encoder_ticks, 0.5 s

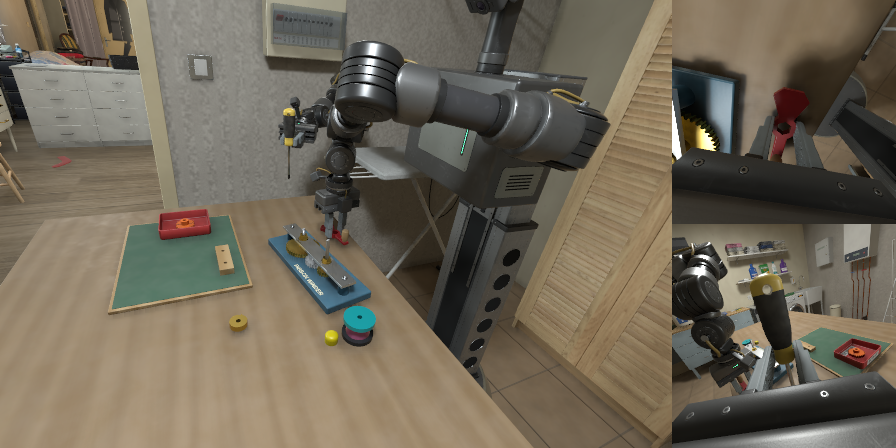R joints 84 78 -111 126 14 16 -108, 479 -233 216, 45 89 -5, 89 -45 0, 26. L joints 102 -9 -114 106 -62 4 128, 392 -33 22, 0 0 -100, -97 -24 0, 28. Torso joints 705. Base. Camera 672 700 462, -32 -82 -47, -95 32 8
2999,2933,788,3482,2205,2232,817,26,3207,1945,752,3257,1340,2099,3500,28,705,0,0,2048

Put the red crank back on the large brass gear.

2998,2932,787,3481,2206,2232,816,0,3335,2015,725,3247,1391,2223,2935,0,706,0,0,2048
